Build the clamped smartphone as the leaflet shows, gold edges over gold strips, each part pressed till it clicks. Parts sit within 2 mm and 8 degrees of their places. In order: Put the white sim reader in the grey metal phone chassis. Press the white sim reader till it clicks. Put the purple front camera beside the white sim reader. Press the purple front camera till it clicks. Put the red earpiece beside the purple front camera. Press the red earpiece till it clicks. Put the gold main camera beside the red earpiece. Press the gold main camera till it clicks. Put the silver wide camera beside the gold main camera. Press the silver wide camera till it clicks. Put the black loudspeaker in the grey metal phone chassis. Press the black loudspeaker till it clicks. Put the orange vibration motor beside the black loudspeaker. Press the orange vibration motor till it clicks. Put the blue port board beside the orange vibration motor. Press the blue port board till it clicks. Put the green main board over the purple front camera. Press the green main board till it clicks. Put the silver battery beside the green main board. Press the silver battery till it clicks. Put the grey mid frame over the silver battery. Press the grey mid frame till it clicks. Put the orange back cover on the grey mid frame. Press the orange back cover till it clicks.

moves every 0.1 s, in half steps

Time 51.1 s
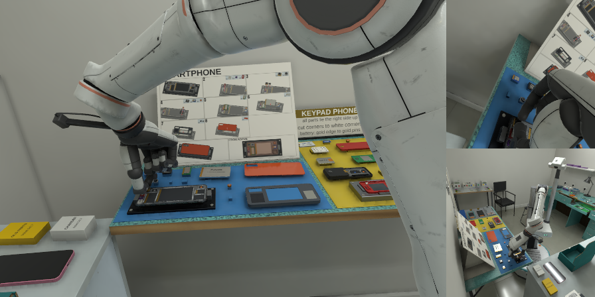C523 R449587401499600494515506599000t525553654i526580656m510563592r486560582l469559574e525494307

Rt500498500i500502500
Rt500497500i500503500
Rt500496500i499504500m500498505r500499503l500500503
Rm499498509l501497507
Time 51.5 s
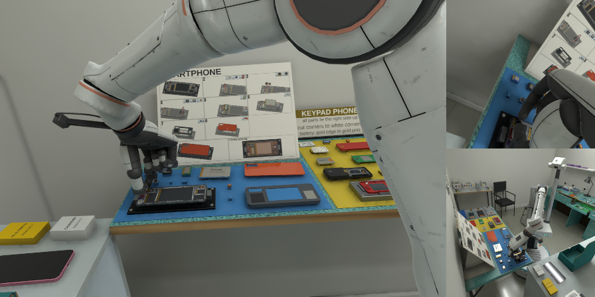C523 R449587401499600494515506599001t525550655i526582656m510563592r486559582l469559574e525494306

Ri500502500m499499510r500499508
Ri500501500m500500503l500500504
Rm500500503r500500506l500500502
R502496500m500500503r500500503l500500502
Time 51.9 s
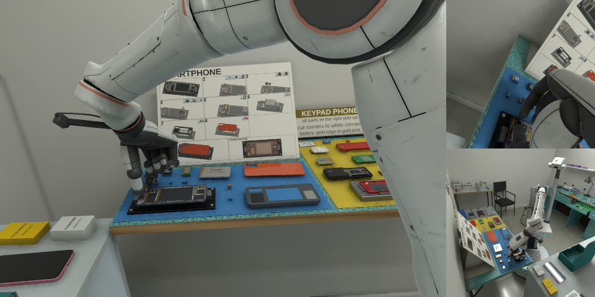C523 R449587401499600494515506599004t525548654i525586657m509561601r486557591l469557581e525494306

R502492500r500500503l501499503
R502488502m500501502
R502490511
R505496517
